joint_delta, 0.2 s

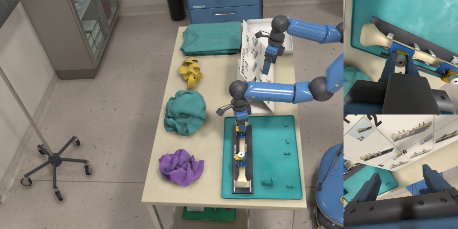R joints -28 20 98 2 -105 -144, 526 27 218, 18 14 -97, -12 -98 -16, 94. L joints 14 27 72 0 -99 -167, 582 342 129, 0 0 -100, -45 89 0, 26. Torso joints 831. Base. Camera 216 1498 1504, 36 -60 -71, -92 -36 -17

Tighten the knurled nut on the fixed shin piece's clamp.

R500499501500500500500 L499499504500497501515 B500500500
